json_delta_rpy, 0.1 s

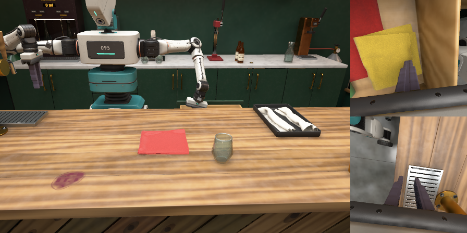R 336 -305 1081, 0 0 -100, 100 7 0, 30. L 82 474 757, 2 -28 -96, 7 -96 28, 0. Base. Camera 1569 420 1463, -91 -2 -40, -3 100 1

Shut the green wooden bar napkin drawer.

{"left": {"position": {"x": -0.6, "y": 1.9, "z": 8.9}}}
